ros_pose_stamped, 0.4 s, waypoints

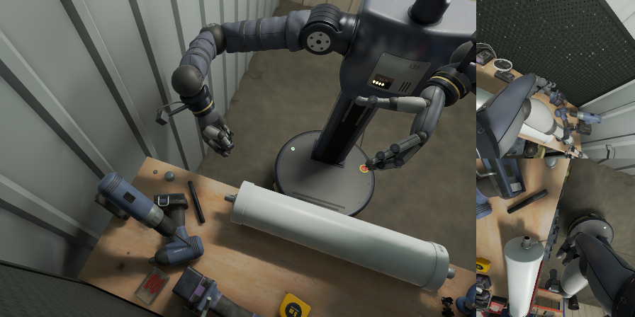R 448 -362 141, 40 86 -32, -16 -28 -95, 13, tips 18 27 107, 17 67 108, 7 44 74, -10 40 66, -21 39 59. L 455 -98 405, 30 -91 -30, -92 -35 15, 96, tips 15 12 123, 21 -106 124, 4 -106 125, -13 -107 122, -28 -104 102. Camera 815 -226 881, -44 -14 -89, -31 95 1
right_pose: {position: {x: 0.4484, y: -0.3619, z: 0.1409}, orientation: {x: -0.792, y: 0.184, z: -0.117, w: 0.569}}
right_gripper: {position: 0.0134}
right_thumb: {thumb_x: 0.0175, thumb_y: 0.0269, thumb_z: 0.1068}
right_index: {index_x: 0.0172, index_y: 0.0669, index_z: 0.1077}
right_middle: {middle_x: 0.0066, middle_y: 0.0436, middle_z: 0.0738}
right_ring: {ring_x: -0.0097, ring_y: 0.0401, ring_z: 0.0658}
right_little: {little_x: -0.0214, little_y: 0.0390, little_z: 0.0593}
left_pose: {position: {x: 0.4555, y: -0.0980, z: 0.4049}, orientation: {x: 0.689, y: -0.418, z: 0.449, w: 0.385}}
left_gripper: {position: 0.0960}
left_thumb: {thumb_x: 0.0150, thumb_y: 0.0120, thumb_z: 0.1231}
left_index: {index_x: 0.0211, index_y: -0.1056, index_z: 0.1242}
left_middle: {middle_x: 0.0040, middle_y: -0.1062, middle_z: 0.1253}
left_ring: {ring_x: -0.0126, ring_y: -0.1069, ring_z: 0.1215}
left_little: {little_x: -0.0282, little_y: -0.1044, little_z: 0.1022}

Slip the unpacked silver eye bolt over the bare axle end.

right_pose: {position: {x: 0.4434, y: -0.3657, z: 0.1489}, orientation: {x: -0.797, y: 0.183, z: -0.120, w: 0.562}}
right_gripper: {position: 0.0137}
right_thumb: {thumb_x: 0.0171, thumb_y: 0.0261, thumb_z: 0.1066}
right_index: {index_x: 0.0170, index_y: 0.0668, index_z: 0.1077}
right_middle: {middle_x: 0.0066, middle_y: 0.0437, middle_z: 0.0737}
right_ring: {ring_x: -0.0097, ring_y: 0.0402, ring_z: 0.0656}
right_little: {little_x: -0.0203, little_y: 0.0383, little_z: 0.0580}
left_pose: {position: {x: 0.4557, y: -0.0977, z: 0.4049}, orientation: {x: 0.690, y: -0.418, z: 0.449, w: 0.384}}
